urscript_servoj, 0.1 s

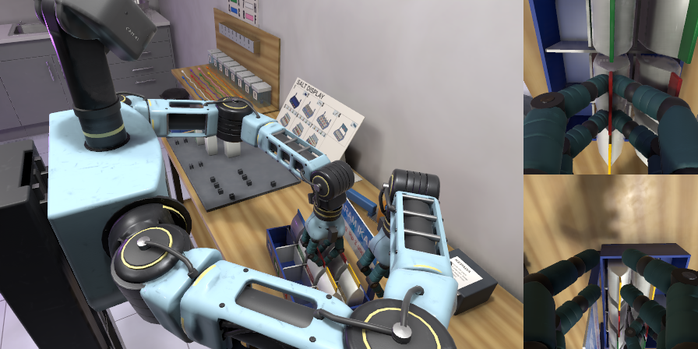R joints 100 59 -101 107 -86 86 59, 464 -258 204, 0 1 -100, -98 22 0, 18, tips 18 -17 131, 19 17 131, -19 17 131, -19 -17 131. L joints 82 -3 -93 74 -96 86 65, 433 -93 130, -2 1 -100, 98 -21 -2, 0, tips 19 6 130, 19 -6 131, -19 -7 130, -19 6 130. Torso joints 782. Base. Camera 62 -552 768, 35 74 -57, 90 -44 -1
servoj([1.7444, 1.0371, -1.7629, 1.8590, -1.4944, 1.5023, 1.0309]) # right
rq_move(214) # right
set_thumb([0.018, -0.017, 0.131]) # right
set_index([0.019, 0.017, 0.131]) # right
set_middle([-0.019, 0.017, 0.131]) # right
set_ring([-0.019, -0.017, 0.131]) # right
servoj([1.4319, -0.0496, -1.6270, 1.2888, -1.6767, 1.5007, 1.1319]) # left
rq_move(255) # left
set_thumb([0.019, 0.006, 0.130]) # left
set_index([0.019, -0.006, 0.131]) # left
set_middle([-0.019, -0.007, 0.130]) # left
set_ring([-0.019, 0.006, 0.130]) # left
set_torso([0.782])
set_base([0.000, 0.000, 0.0000])

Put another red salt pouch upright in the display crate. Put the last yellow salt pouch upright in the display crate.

servoj([1.8159, 1.0335, -1.7730, 1.8558, -1.4450, 1.5419, 1.0279]) # right
set_index([0.019, 0.017, 0.132]) # right
set_ring([-0.019, -0.018, 0.131]) # right
servoj([1.4337, -0.0516, -1.6263, 1.2882, -1.6759, 1.5029, 1.1334]) # left
set_thumb([0.019, 0.009, 0.130]) # left
set_index([0.019, -0.010, 0.131]) # left
set_middle([-0.019, -0.010, 0.130]) # left
set_ring([-0.019, 0.010, 0.130]) # left
